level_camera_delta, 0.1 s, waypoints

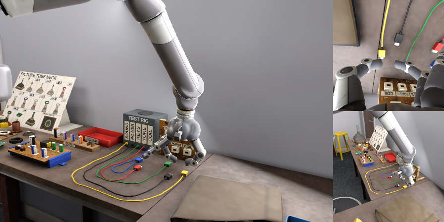R 65 424 989, -4 99 9, -94 -7 33, 28, tips 0 -27 158, 30 125 157, 0 24 160, -30 124 157. Base. Camera 465, 1 23 97, 100 -3 0

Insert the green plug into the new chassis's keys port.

R468492544499500500499t500501500i500500500m500500500r500499501 B500500500
